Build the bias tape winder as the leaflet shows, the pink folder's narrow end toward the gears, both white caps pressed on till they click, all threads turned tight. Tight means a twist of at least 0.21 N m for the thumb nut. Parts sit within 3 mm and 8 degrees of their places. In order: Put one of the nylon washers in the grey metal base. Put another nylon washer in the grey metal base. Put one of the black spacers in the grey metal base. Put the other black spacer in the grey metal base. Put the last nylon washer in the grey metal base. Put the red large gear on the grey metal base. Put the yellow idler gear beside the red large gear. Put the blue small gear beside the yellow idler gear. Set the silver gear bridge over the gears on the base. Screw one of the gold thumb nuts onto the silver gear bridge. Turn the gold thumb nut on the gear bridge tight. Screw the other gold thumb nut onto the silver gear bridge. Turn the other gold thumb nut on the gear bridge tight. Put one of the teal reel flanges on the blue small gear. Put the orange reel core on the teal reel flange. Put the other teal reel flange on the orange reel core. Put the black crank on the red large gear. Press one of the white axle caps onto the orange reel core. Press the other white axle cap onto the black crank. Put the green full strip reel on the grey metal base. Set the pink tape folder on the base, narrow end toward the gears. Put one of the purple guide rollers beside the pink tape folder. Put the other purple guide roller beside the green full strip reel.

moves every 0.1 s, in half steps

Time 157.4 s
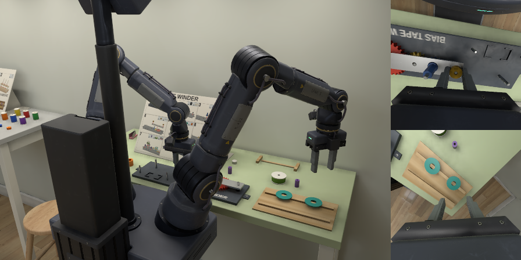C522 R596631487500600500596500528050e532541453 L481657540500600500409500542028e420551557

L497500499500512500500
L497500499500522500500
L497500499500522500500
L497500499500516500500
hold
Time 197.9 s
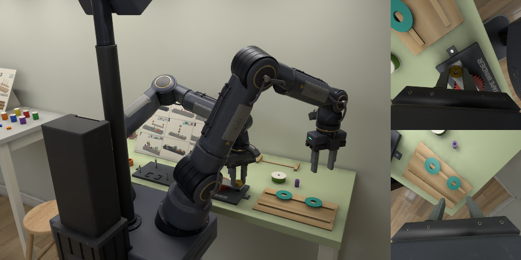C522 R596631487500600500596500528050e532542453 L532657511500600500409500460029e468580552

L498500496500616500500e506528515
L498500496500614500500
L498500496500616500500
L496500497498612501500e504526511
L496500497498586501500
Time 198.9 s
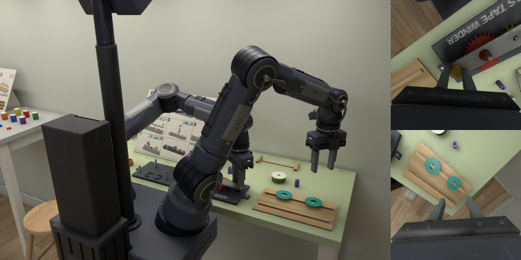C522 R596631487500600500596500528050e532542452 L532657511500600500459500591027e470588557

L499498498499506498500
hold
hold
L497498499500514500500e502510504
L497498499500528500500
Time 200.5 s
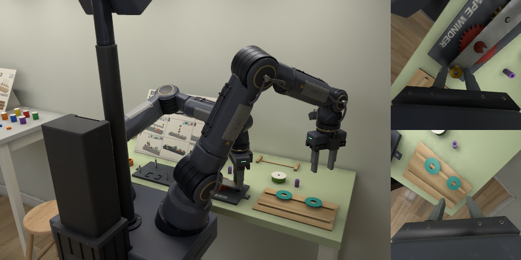C522 R596631487500600500596500528050e532542452 L532657511500600500485500599038e470590557

hold
R483508507500502500523 L497478499
R468520516 L490458503502494499500
R450532525500504500500 L470448516502476499500e472472515
R436540533500506500500 L448452531500458500500
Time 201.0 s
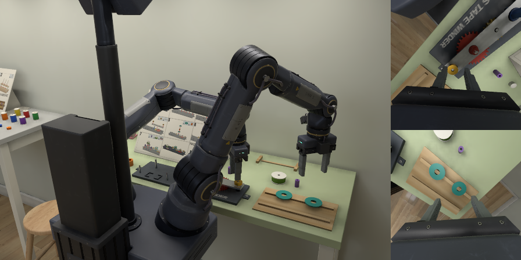C522 R588637491500600500597501525073e531541452 L528648514500600501473499596038e467586559

R428546540500508500500 L432464542500446500500
R429548537500508500500 L427478545500440500500
R438546532502506499500 L425486546498436501500
R450544525502504499500 L425488546498436501500e421470535
R468540516500502500500 L423488547500436500500e418470529
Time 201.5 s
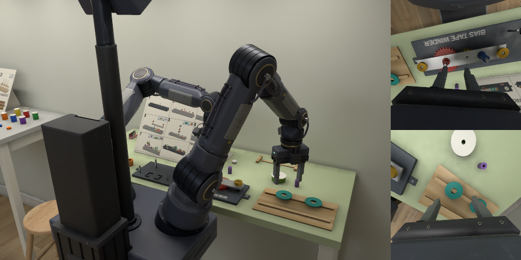C522 R572650500500600500598500520073e531541455 L509643526500600500425500566038e446576569

R482536508 L421488548500436500500e413466521
R492520502 L421488548500436500500e409466514
L425488546500436500500
L421488548499434503500
L423488547499436503500
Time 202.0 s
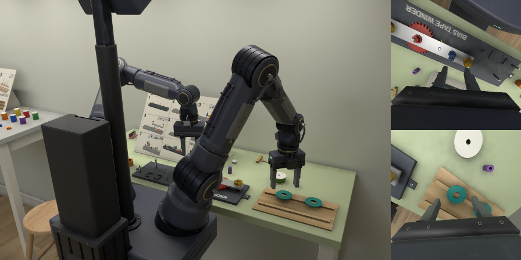C522 R571654501500600500598500520073e533542457 L488640540500600500400500509038e421566572

L426488548500436500500
R497498499 L423488547500438500500e408468473
L421488548500436500500e410470465
L424490549500436500500
L427490545501438502500
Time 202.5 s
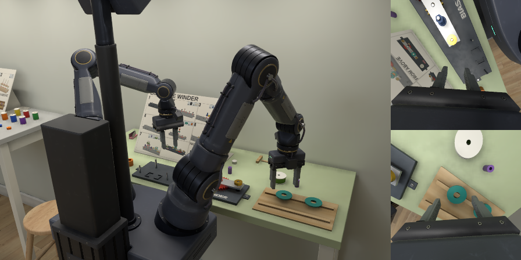C522 R571654501500600500598500520073e534542457 L468638553501600500413501450038e395556563

L425488546499438503500
L423488547498436501500
L422488550500434500500
L425488546501438502500
L425488546501438502500
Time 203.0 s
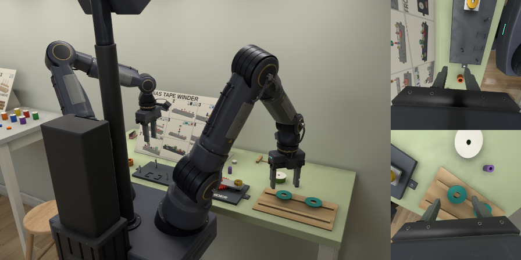C522 R571654501500600500598500520073e534542457 L449635565500600500452500412038e380546542

L423490547500436500500
L423488547500434500500
L426488548500436500500
L428490547500440500500
L438492537501450502500
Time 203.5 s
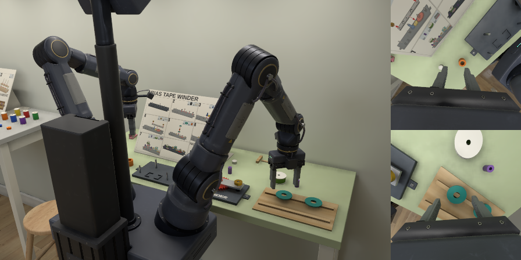C522 R571654501500600500598500520073e534542457 L427632580501600500516499401038e381541526

L454494525501462502500
L477498513501480502500
L492500502
hold
hold
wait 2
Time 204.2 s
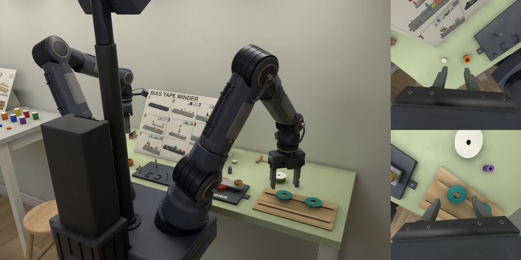C522 R571654501500600500598500520073e534542457 L423632582500600500528500404038e381540525

L501500497
hold
hold
hold
R501518497
R502538499
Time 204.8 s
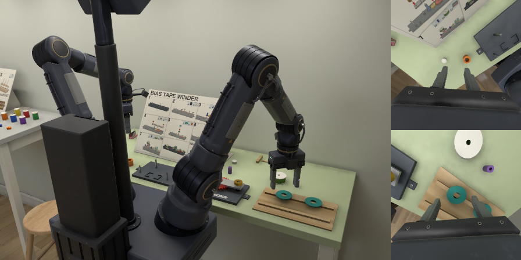C522 R571655501500600500598500520073e534542458 L423632582500600500528500404038e381540525

R501542497 L499498498
R501534497
R499518498
hold
R497500499
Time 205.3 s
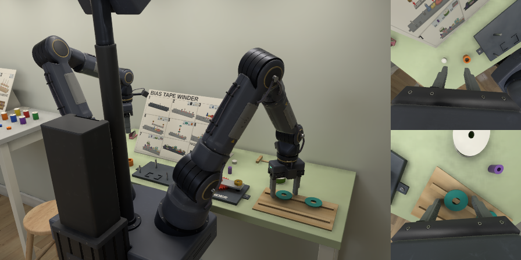C522 R571663501500600500598500520073e538545462 L423632582500600500528500404038e381540525

R499500498500502500477
hold
hold
hold
hold
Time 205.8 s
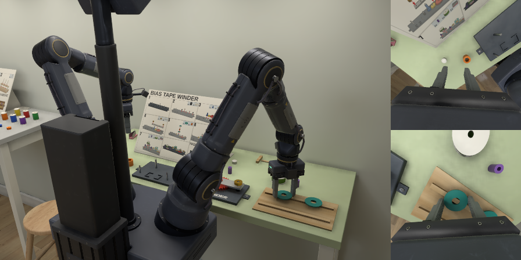C522 R571663501500600500598500519055e538545463 L423632582500600500528500404038e381540525

hold
R499498498500500500493
R499498498500500500504
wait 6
R494480501
R487460505
R466452512
R443458520
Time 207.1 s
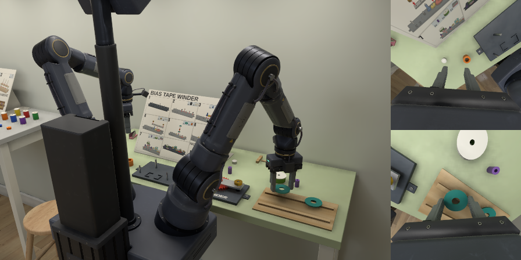C522 R568656503500600500598500519055e534542459 L423632582500600500528500404038e381540525

R422464529
R411470533
R409476534
R406478536
R407480535
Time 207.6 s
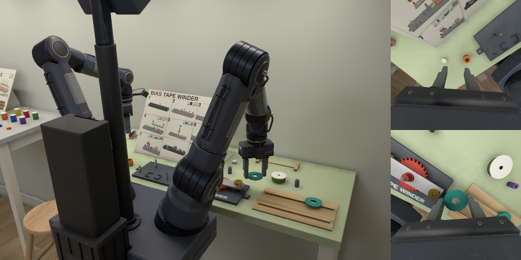C522 R545648512500600500598500519055e527539455 L423632582500600500528500404038e381540525

R406478536
R406478536
R407480535
R406478536
R406478536
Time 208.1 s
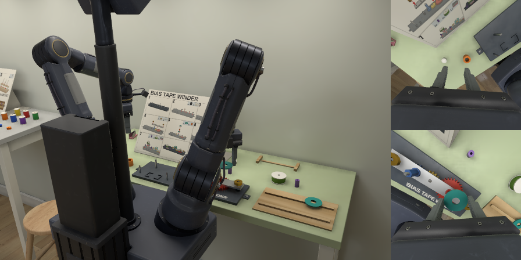C522 R519643522500600499598500519055e525538459 L423632582500600500528500404038e381540525

R407480535
R409482534
R416488530
R432496526
R454510516
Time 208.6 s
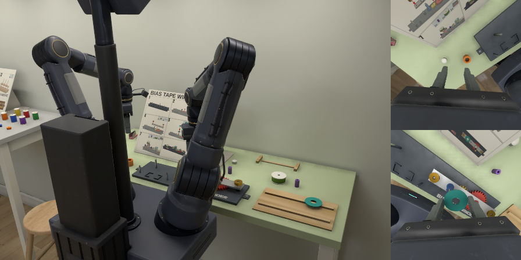C522 R496639532500600499598500519055e522538471 L423632582500600500528500404038e381540525

R473522508
R488516502
R497504499502498499500
hold
hold
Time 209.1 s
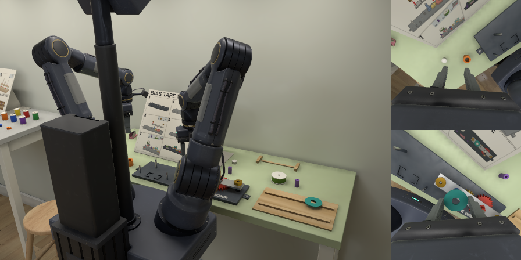C522 R492642533500600500598500520055e521539475 L423632582500600500528500404038e381540525

hold
hold
hold
R501500497
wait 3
R501512497
R501522497
R502526499
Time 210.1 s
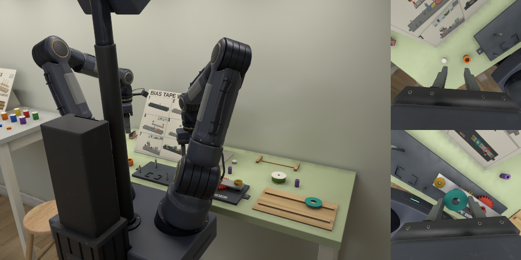C522 R492644533500600500598500520055e521539477 L423632582500600500528500404038e381540525

R499522498
R499516498
R499512498
hold
hold
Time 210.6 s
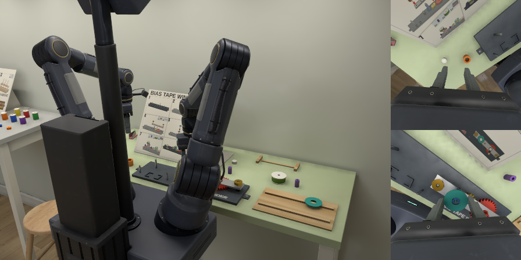C522 R492650533500600500598500520055e521540481 L423632582500600500528500404038e381540525

hold
R501516497
R501532497
R499534498
R499526498
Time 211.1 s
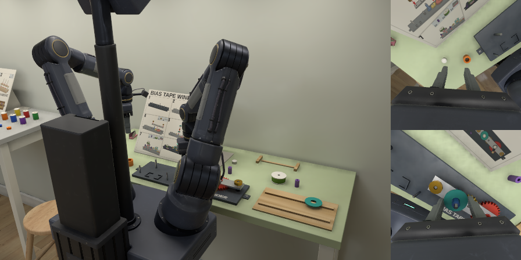C522 R493655533500600500598500520055e520541485 L423632582500600500528500404038e381540525

R501516497
R501504497
hold
hold
R499498498500500500510
hold
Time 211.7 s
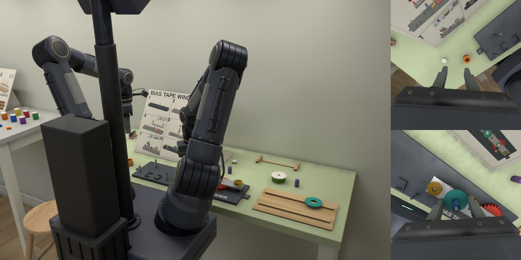C522 R492657533500600500598500520055e520542486 L423632582500600500528500404038e381540525

hold
R501500497
hold
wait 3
R499478498 L501512490500504500505
R501454497 L502530478500510500500
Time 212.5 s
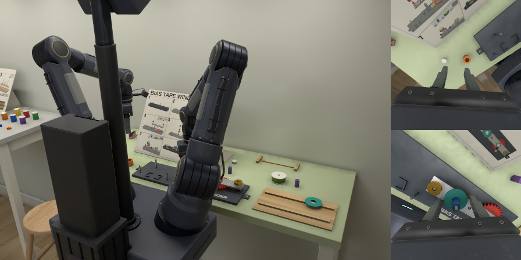C522 R492655533500600500598500520065e520541485 L423633582500600500527500404038e381540525

R504432495 L502550467502516499500
R514426492 L501562461502518499500
R540436482 L502568458500520500500
R569456471 L504566461500518500500e479520537
R587474463 L504554475500512500500
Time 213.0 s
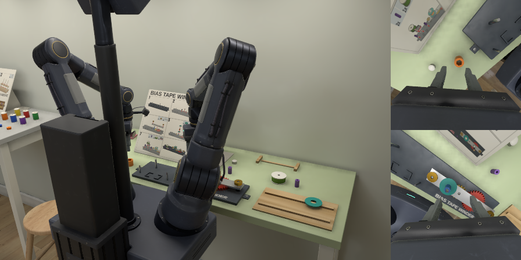C522 R501639530500600500598500520065e523538467 L424650572500600500510500401043e378543530

R592484460 L500538488
R598488457 L500520496500502500500
R598490457500500500500
R598490457
R599488456
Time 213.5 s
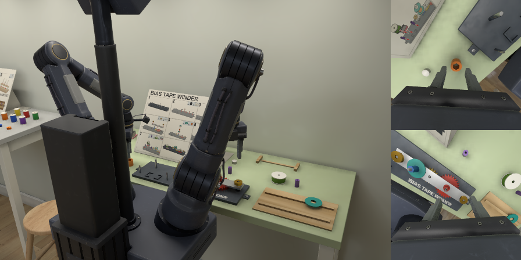C522 R528636519499600500598501520065e524538450 L424655571500600500508500400043e376545535

R598488457
R596490458
R599490459
R599490459
R596490458
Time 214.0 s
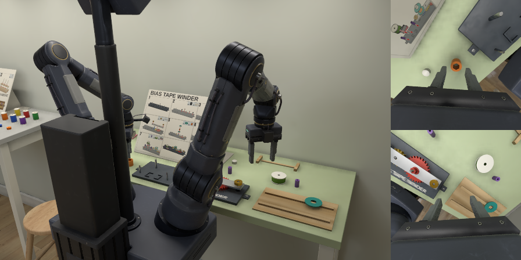C522 R552633509499600500598501520065e523539445 L424655571500600500508500400043e376545535

R592490460
R576492467
R554494477
R525496488
hold
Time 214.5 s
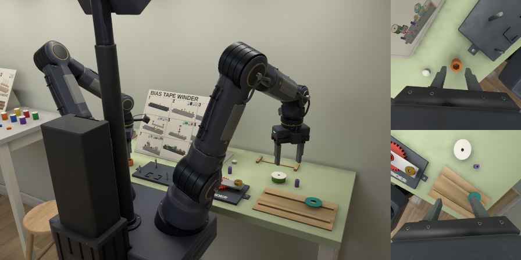C522 R572631500499600500598501520065e525539448 L424655571500600500508500400043e376545535

R499498498
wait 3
R497500499
R496498500
hold
hold
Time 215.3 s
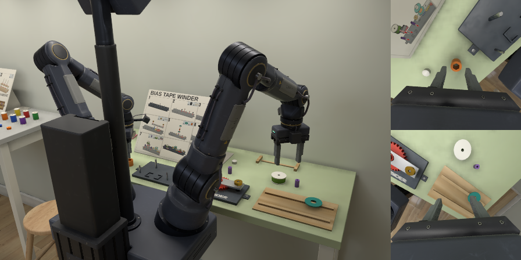C522 R572631501500600500598500520065e525539448 L424655571500600500508500400043e376545535

hold
R499500498 L501512497500498500500
L501524497500496500500
L501530497
L500530496
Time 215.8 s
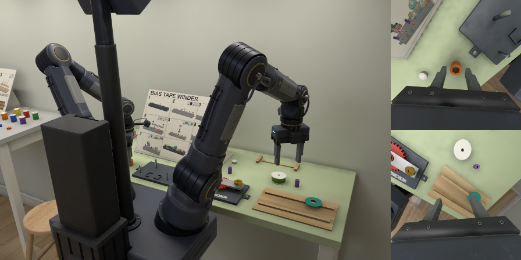C522 R572631501500600500598500520065e525539448 L424660571500600500510500400043e375548540

L499528498
L497524499
L499514498
hold
hold
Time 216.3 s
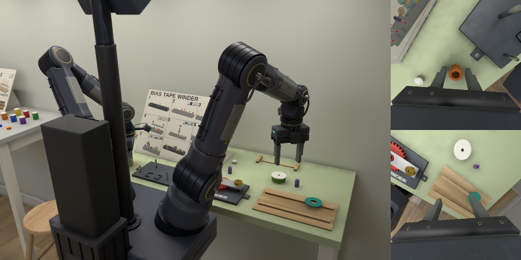C522 R572631501500600500598500520065e525539448 L424665571500600500510500400043e375551545

L499498498502498499475
hold
L497498499500500500500
hold
L499500498
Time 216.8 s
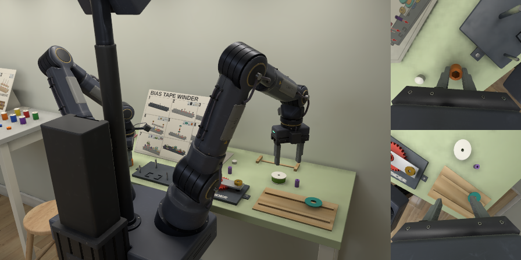C522 R572631501500600500598500520065e525539448 L424664571500600500510500401027e375551545

hold
hold
hold
L504478495
L511456491
L534446479500502500500
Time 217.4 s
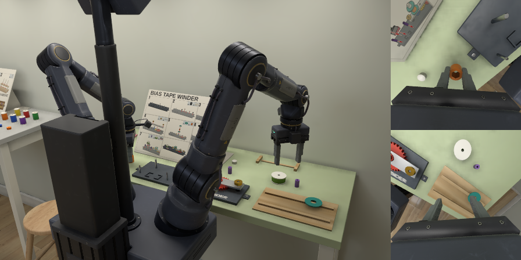C522 R572631501500600500598500520065e525539448 L426658569500600500510500401026e376548541

L557448466
L573452458500504500500
L581458453
L588460449499504498500e523510542
L590462448499504498500e532516553
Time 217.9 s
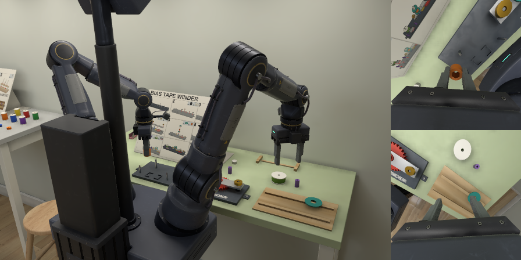C522 R572631501500600500598500520065e525539448 L448646557500600501507501400026e382546543

L589462451499504498500
L588462449500504500500
L590462448500504500500
L590464448499504498500
L588462449499504498500
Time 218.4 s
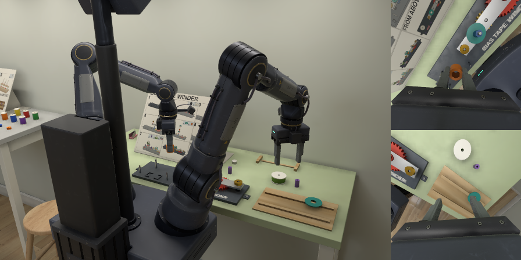C522 R572631501500600500598500520065e525539448 L473636544500600501503501400026e398550555

L587464450499504498500e586516528
L580470454500504500500
L567482461500504500500
L550500470
L531516481499502498500
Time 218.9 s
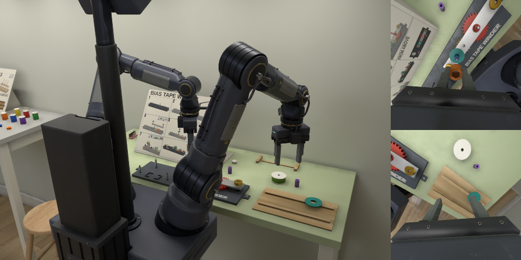C522 R572631500500600500598500520065e525539448 L491632533499600500500500400026e420553559

L511514491
hold
hold
hold
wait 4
L498500501
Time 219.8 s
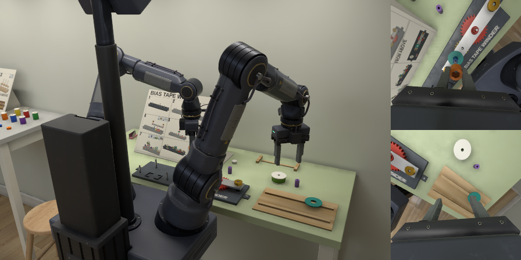C522 R572631500500600500598500520065e525539448 L492633533500600500500500400026e422554560

hold
L497498499
hold
L497506499
L497518499
L497526499
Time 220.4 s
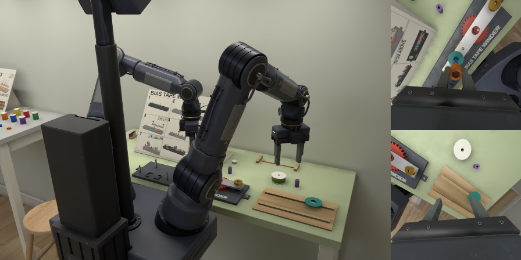C522 R572631500500600500598500520065e525539448 L492635533500600500500500400026e422554560

L497530499
L497532499
L497532499e511514512
L497528499e511514512
L497524499
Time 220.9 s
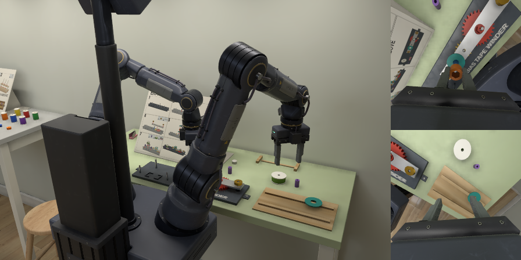C522 R572631500500600500598500520065e525539448 L492644533500600500500500400026e425557563

L497520499
L497516499
L499508498
L497504499
hold
hold
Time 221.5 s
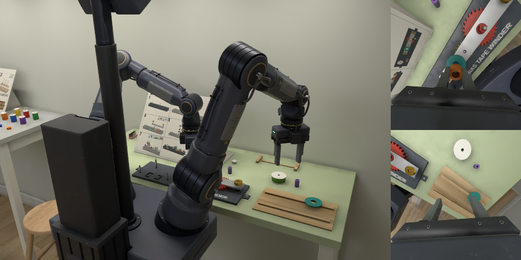C522 R572631500500600500598500520065e525539448 L492647533500600500500500400026e427558563

L499504498
L501502497
L502502499500498500500
L502502499500496500500
L499498498500502500500
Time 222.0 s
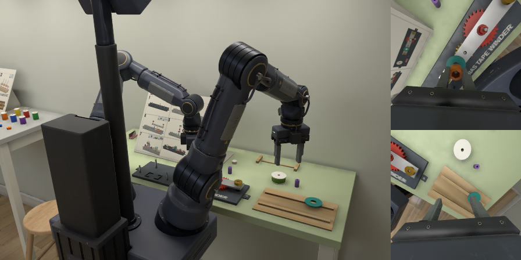C522 R572631501500600500598500520065e525539448 L493648533500600500501500400026e427558563

L499498498500508500500
L497500499
L496500500499498498500
hold
L496498497500498500500
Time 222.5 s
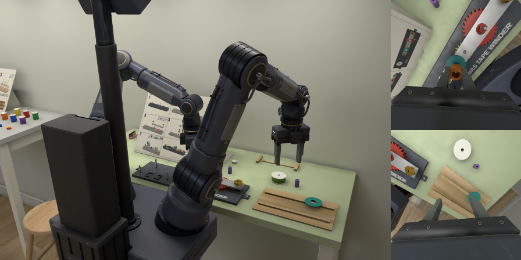C522 R572631500500600500598500520065e525539448 L493648533500600500499500400026e427558564

hold
L497500499
hold
hold
L497512499
L497526499
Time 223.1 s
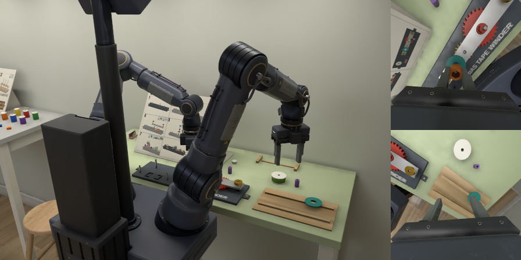C522 R572631500500600500598500520065e525539448 L492649533500600500499500400026e428559564

L498528501
L499524498
L499512498
L497504499
hold
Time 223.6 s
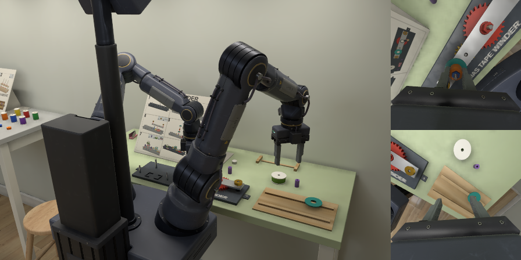C522 R572631500500600500598500520065e525539448 L493654533500600500499500400026e430560565

hold
L497498499500500500510
hold
hold
hold
hold
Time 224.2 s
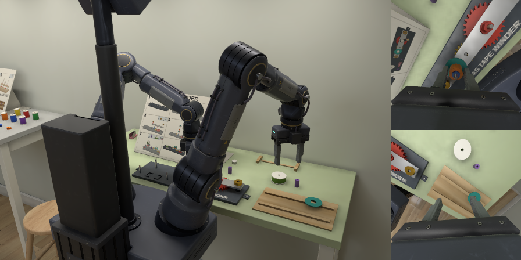C522 R572631500500600500598500520065e525539448 L492654533500600500499500400036e430560565

hold
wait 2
R510508492500512500507 L499478498
R524520485500524500500 L497456499e481488495
R531526481500532500500 L489440506502498499500e466482492
R535530481500536500500 L476436515
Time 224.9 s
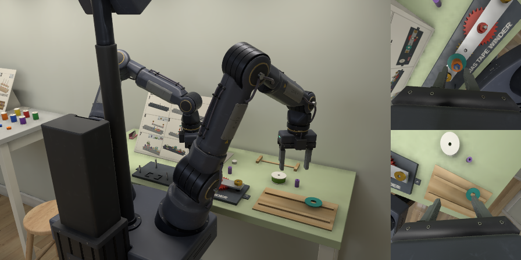C522 R577636497499600500600501501072e527539450 L491644534500600500500500400036e425558563

R535530481499536498500 L455448530500496500500
R534530479499536498500 L433464544500492500500
R534530479502536499500 L420478553500490500500
R536530478502536499500 L415486556500490500500
R535534481500536500500 L414490559500490500500e407484464
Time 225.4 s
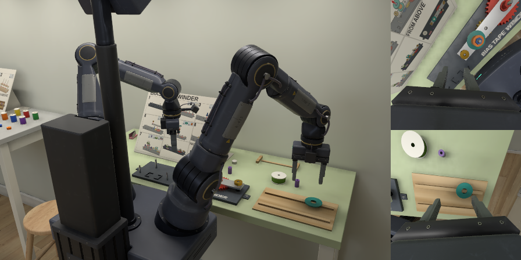C522 R588645492500600500594501467072e533542456 L472636547501600500508500400036e401550557

R533538482499534498500 L416492558501490502500
R526542485499524498500 L414492559499490503500
R513538491500514500500 L415490556500490500500
R506524494 L413490557500490500500
L416490558501490502500
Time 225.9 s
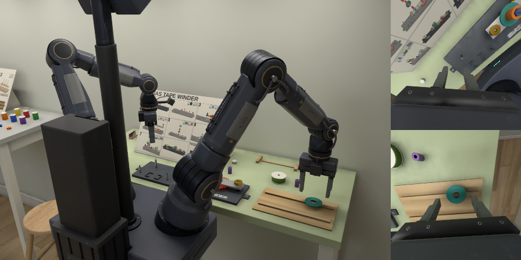C522 R593654489499600500588500452072e540545462 L449634564501600500517500402036e383544539

L417490560501490502500
L416490558501490502500
R497498499 L416490555500492500500
L418490554500492500500
L436494542501492502500
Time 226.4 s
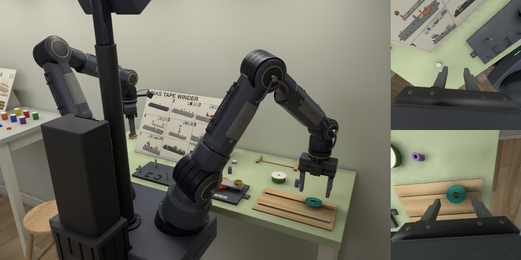C522 R593654489500600500588500452072e539545462 L427632579501600500526499403036e381540525

L455496530501494502500
L475496516
hold
hold
hold
